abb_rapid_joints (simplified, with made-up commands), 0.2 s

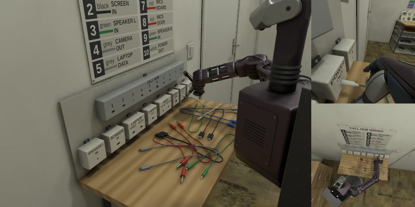R joints 97 27 -117 68 56 -61 142, 708 -195 938, 52 25 -81, 33 -94 -7, 55, tips 13 -8 104, 13 82 106, 5 37 63, -8 34 57, -18 33 50. Torso joints 628. Base. Camera -294 518 1422, 82 -41 -40, -46 -89 -5
MoveAbsJ [97.1,26.7,-116.8,67.8,55.7,-61.0,142.1], v10, fine, tool0;
g_MoveTo 54.8;
Set_thumb [13.0,-8.0,103.8];
Set_index [13.0,82.1,106.0];
Set_middle [4.8,36.7,63.1];
Set_ring [-8.2,33.7,57.2];
Set_little [-18.0,32.8,50.0];
Set_torso [627.6];
Set_base [0.0,0.0,0.0];

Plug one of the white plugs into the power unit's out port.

MoveAbsJ [102.0,33.7,-118.0,79.8,54.9,-64.3,144.7], v300, fine, tool0;
g_MoveTo 54.0;
Set_thumb [13.0,-7.0,104.8];
Set_index [13.3,85.6,104.8];
Set_middle [4.8,36.5,62.2];
Set_ring [-8.2,33.7,55.8];
Set_little [-17.6,33.0,49.2];
Set_torso [625.9];
Set_base [-0.2,-0.1,0.0];
